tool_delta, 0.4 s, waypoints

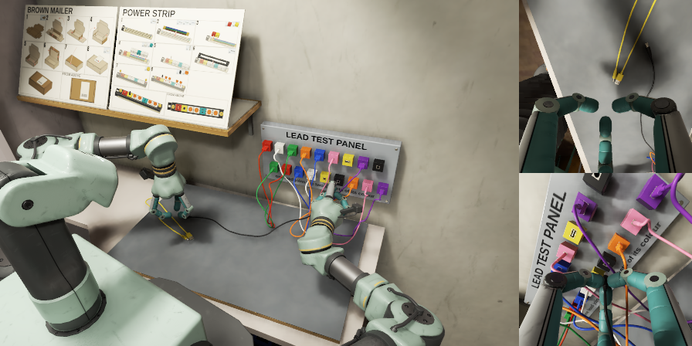R 181 625 816, 34 0 94, 1 100 0, 6, tips 0 -11 133, 10 6 133, -8 5 132. L -278 658 778, 0 100 0, 1 0 100, 22, tips 0 19 132, 17 -10 132, -17 -10 133. Base. Camera 799, -3 56 83, 100 6 0

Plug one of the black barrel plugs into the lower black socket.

R503499524500504500494t500514489i481489483m518489484 L500500500500500500499t500499500i500500499m500500500 B500500500
